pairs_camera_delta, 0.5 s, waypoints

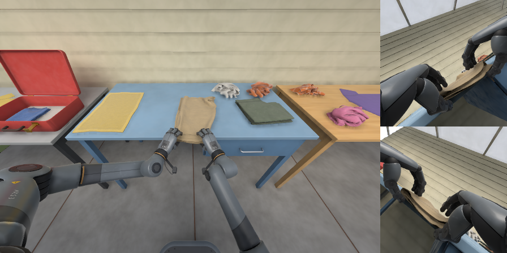R 59 69 703, -31 -9 95, -21 -96 -16, 44, tips 17 16 124, 26 77 125, 6 75 125, -15 75 121. L -64 64 704, 31 -9 94, -21 96 16, 34, tips 17 -20 124, 26 -71 125, 6 -71 124, -15 -71 121. Base. Head 0 43. Camera 1358, 0 -73 -68

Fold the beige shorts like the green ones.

R: position x=+0 y=+0 z=+0 grip=-18 thumb thumb_x=+0 thumb_y=+8 thumb_z=+0 index index_x=-2 index_y=-11 index_z=+0 middle middle_x=+0 middle_y=-10 middle_z=+0 ring ring_x=+0 ring_y=-8 ring_z=+0 | L: grip=-18 thumb thumb_x=+0 thumb_y=-9 thumb_z=+0 index index_x=+0 index_y=+10 index_z=+0 middle middle_x=+0 middle_y=+9 middle_z=+0 ring ring_x=+0 ring_y=+7 ring_z=+0 | base forward=+0 left=+0 turn_left=+0.0
